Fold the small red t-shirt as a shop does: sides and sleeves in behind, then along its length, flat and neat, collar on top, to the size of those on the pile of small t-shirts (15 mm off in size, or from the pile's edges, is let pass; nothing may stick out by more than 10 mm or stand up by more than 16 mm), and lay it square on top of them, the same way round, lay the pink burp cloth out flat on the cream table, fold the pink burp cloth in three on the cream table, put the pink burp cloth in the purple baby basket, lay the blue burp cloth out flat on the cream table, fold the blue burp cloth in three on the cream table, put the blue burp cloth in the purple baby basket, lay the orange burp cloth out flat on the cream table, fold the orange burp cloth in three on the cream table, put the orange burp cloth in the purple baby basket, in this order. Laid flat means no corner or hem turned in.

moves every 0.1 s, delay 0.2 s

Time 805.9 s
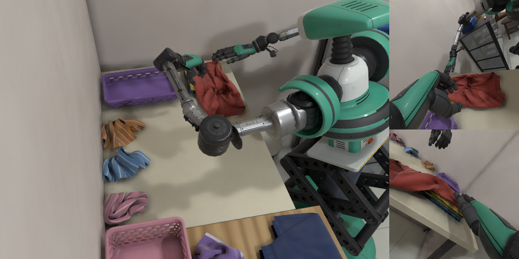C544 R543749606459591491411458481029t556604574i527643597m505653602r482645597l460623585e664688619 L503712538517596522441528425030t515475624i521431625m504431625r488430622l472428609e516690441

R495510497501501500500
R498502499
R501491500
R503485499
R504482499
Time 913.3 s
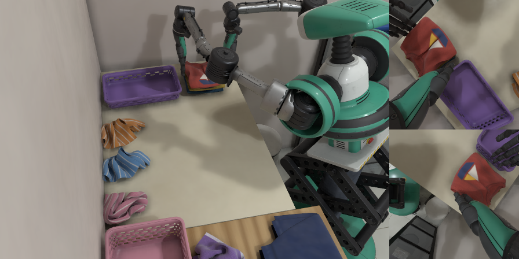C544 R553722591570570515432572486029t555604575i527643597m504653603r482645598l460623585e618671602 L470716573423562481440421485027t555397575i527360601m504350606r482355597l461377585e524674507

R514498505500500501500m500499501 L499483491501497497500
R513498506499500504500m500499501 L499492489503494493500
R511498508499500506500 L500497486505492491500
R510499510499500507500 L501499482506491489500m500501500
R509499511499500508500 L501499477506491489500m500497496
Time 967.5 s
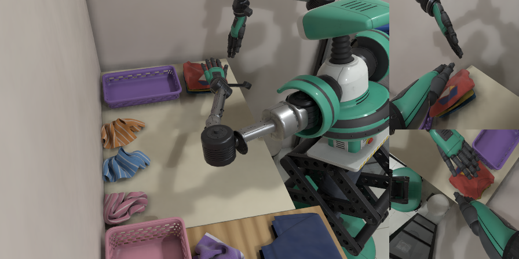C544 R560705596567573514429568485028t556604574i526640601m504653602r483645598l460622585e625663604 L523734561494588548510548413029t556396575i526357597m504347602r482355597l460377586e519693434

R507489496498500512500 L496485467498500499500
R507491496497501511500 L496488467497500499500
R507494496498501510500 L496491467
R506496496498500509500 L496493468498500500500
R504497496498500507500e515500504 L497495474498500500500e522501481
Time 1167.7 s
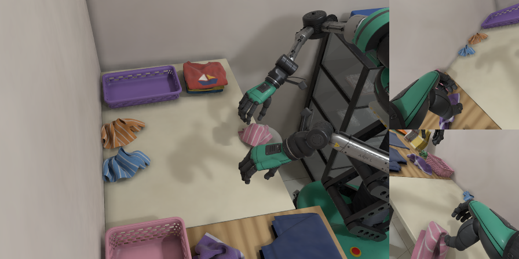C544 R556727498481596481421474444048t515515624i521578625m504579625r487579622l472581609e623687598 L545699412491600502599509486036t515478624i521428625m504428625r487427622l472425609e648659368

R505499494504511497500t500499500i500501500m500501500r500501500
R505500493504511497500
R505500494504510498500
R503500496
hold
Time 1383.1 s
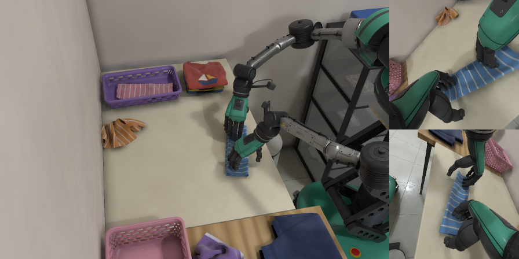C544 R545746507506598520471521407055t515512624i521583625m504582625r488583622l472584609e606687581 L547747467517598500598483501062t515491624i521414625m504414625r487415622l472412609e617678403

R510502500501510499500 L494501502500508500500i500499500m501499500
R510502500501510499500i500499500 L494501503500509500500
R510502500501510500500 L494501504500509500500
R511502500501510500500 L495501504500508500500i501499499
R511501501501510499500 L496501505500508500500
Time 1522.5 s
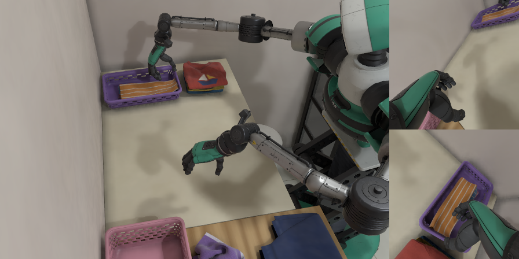C544 R470726570541591510412542478057t515511624i521582625m504583625r487583622l472585610e555675569 L509715431498600500596502471065t515493624i521413625m504413626r488412622l473412610e593663363

R512465494497500513500t501498500i500502500m500502500r500502500l500501500e529491530 L508493499500498501500t500503500r500498500l500497499
R513469492497500512500t500493500i500507500m500506500r500507500l500506498 L508493499500498501500t500503500i500497500m500497500r500497500l500497499
R515474489497499511500t500498500i500501500m500501500r500501500l500501500 L508492499500498502500t500503500m500497500r500497500
R518478484497499510500t500494500i500506500m500506500r500506500l500505498 L508492499500498502500t500504500i500496500m500496500r500496500l500497499
R522480478498499509500t500499500i500501500m500502500r500501499l500501499 L509492499501498502500
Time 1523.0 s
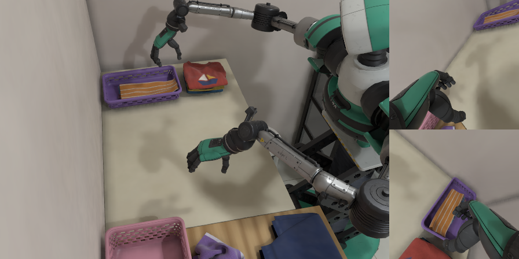C544 R475709567520598505405520477068t515505624i521588625m504588625r487589622l472591609e570672586 L513712430496600501596504474073t515497625i521409625m504409626r487409622l472407608e596662361

R525481473498498508500t500493500i500507500m500507500r500507499l500506498 L509492499501498501500t500504500i500496500m500497500r500496500l500497499
R527483469498498508500t500498500i500502500m500502500r500502500l500502499 L509492498500498501500i500497500m500497500l500497499
R528486466497498508500t500494500i500506500m500506500r500507500l500504499 L509492498500498502500t500503500i500497500m500496500r500496500l500497498
R528489465497498507500t500498500i500502500m500502500r501502500l500501500 L509493499500498502500t500503500i500497500r500497500l500497499
R526492466498498507500t500493500i500504501m500507500r501507500l500505497 L508493499500498501500t500503500i500497500m500497500r500496500l500497498
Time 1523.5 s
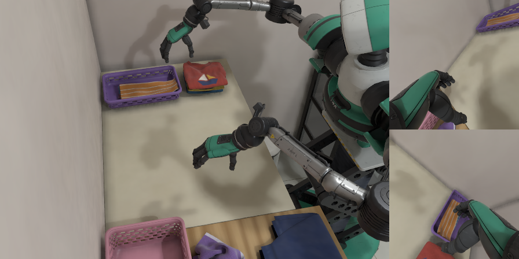C544 R487699555503600501404503474082t515498624i521596625m504595625r487596621l472596606e585667595 L517707430493600501597507478084t515503624i521404625m504404626r487404622l472404606e600661358

R523494468498498506500t500492499i500508499m501509500r500506500l500507496 L508492499501498501500t501503500i500497500m500497500l500497499
R521496470498498504500i500506499r500506500 L508492499501498501500t501503500i500497500m500497500r500497500
R520497472499498503500i500504499m500504500r500504500 L507493499500498501500t500503500m500497500r500497500
R518498474499498503500 L507494499500498501500i500498500m500497500r500497500l500498499
R517498475499498503500 L507494499500498502500t500502499i500498499m500497499r500497500
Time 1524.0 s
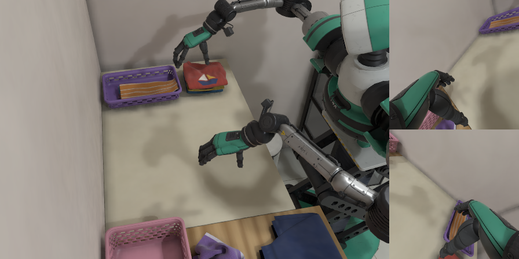C544 R500695537491600497405490470096t515489623i521605625m504606625r488605622l473601604e594663599 L522703429490599502598510482094t515508624i521398625m504399626r487399622l472399604e603660356

R516499476499498502500 L506495500m500498500l500498499
R515499476499499502500 L506495500500499501500t500502500i500496499m500497500r500498500l500498499e504496498
R513499477499499502500 L506495499e505495498
R512499479499499502500 L505495499500499501500
R508499487
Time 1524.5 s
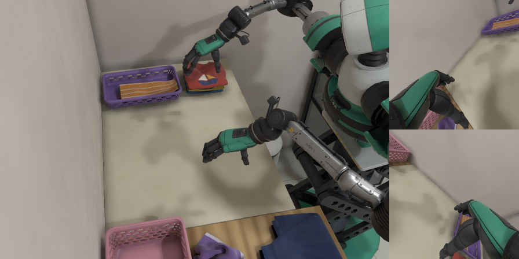C544 R509694524486599495407485468096t515488623i521605625m504606625r488607622l472602603e594663599 L525700429487599502598513484096t515511623i521399626m504395625r487394622l472397603e606659355

R503500495500499500500 L501499500500499500500
R500500500
hold
hold
L501500500
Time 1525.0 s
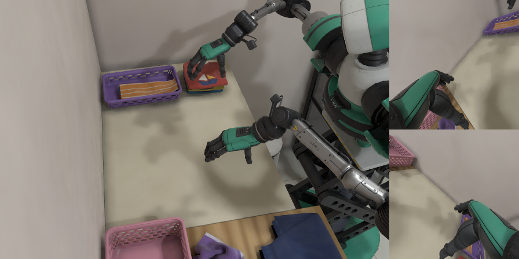C544 R513694518484599494407483467096t515488623i521605625m504606625r488607622l472602603e593663598 L526699429486599502598514486096t515512623i521396625m504394626r487394622l472396602e607658355

hold
hold
hold
hold
hold
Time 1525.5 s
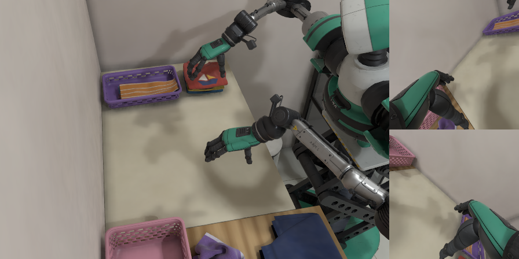C544 R513694518484599494407483467096t515488623i521605625m504606625r488607622l472602603e593663599 L526699429486599501598514486096t515512623i521396625m504394626r487394622l472396602e607658355

hold
hold
hold
hold
hold
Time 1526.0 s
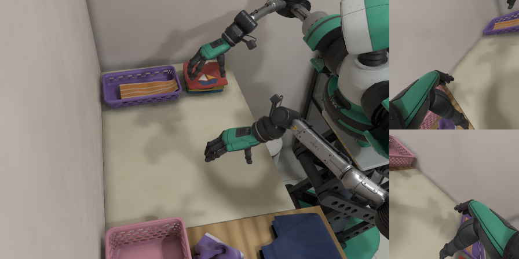C544 R513694518484599494407483467096t515488623i521605625m504606625r488607622l472602603e593663599 L526699429486599501598514486096t515512623i521396625m504394626r487394622l472396602e607658355

done
